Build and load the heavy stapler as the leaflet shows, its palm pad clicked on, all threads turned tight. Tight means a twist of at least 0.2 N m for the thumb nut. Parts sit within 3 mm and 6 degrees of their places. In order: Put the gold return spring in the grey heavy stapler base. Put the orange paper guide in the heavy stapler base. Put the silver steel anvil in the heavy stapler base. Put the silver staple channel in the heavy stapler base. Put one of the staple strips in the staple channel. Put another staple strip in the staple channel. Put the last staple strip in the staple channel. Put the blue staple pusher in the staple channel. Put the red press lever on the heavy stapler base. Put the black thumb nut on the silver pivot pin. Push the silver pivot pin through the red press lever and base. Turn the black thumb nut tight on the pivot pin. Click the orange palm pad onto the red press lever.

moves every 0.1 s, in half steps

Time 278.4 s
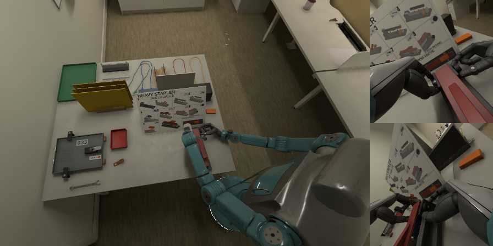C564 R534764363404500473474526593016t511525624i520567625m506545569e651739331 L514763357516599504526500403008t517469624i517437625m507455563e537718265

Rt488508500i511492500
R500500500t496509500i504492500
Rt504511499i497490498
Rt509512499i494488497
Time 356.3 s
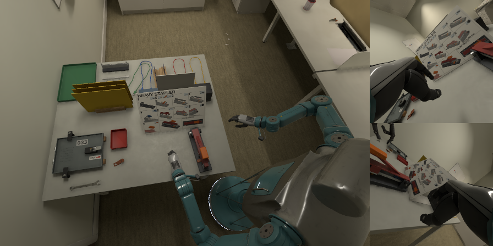C564 R582742366463591519419458540028t515517624i515576625m506544574e688696372 L488742312483591539536542417019t515477624i516429625m506457574e530727209

R500500500500500500500
hold
hold
hold
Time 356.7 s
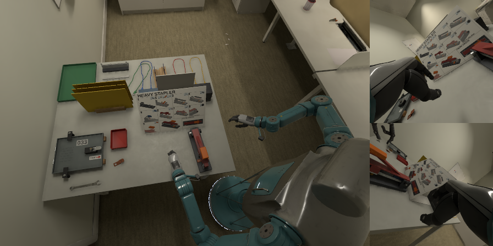C564 R582742367463591519419458540028t515517624i515576625m506544574e688696372 L488742313483591539536542417019t515477624i516429625m506457574e530727209

hold
hold
hold
hold
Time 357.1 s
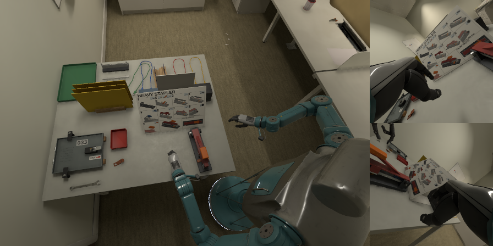C564 R582742366463591519419458540028t515517624i515576625m506544574e688696372 L488742313483591539536542417019t515477624i516429625m506457574e530727209

done
